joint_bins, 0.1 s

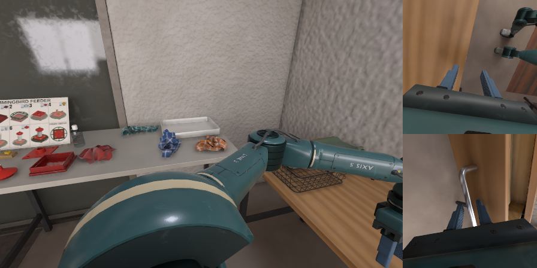R joints -63 38 19 119 -155 15 -73, 248 -416 709, 72 0 -69, 69 0 72, 30. L joints 87 39 -89 74 -83 87 -55, 546 223 913, -6 -15 -99, -100 0 6, 51. Torso joints 365. Base. Head 74 23. Camera 54 89 1329, 25 89 -39, 96 -27 0

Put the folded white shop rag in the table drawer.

128 128 128 128 128 128 128 83 128 128 128 128 128 128 128 119 128 128 128 128 128 128
